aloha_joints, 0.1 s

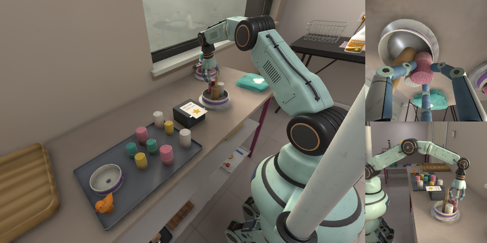R joints 23 49 56 -6 73 35, 579 -280 124, -9 -11 -99, 57 -82 4, 39, tips 0 -31 146, 17 9 146, -28 16 146. Torso joints 311. Base. Camera 9 504 595, 56 -52 -64, -71 -71 -5
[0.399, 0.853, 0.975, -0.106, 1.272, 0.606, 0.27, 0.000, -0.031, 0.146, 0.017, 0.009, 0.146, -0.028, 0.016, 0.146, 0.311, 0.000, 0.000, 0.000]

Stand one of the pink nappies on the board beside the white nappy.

[0.398, 0.864, 1.001, -0.108, 1.235, 0.611, 0.17, 0.000, -0.025, 0.144, 0.008, 0.005, 0.142, -0.018, 0.010, 0.142, 0.311, 0.000, 0.000, 0.000]
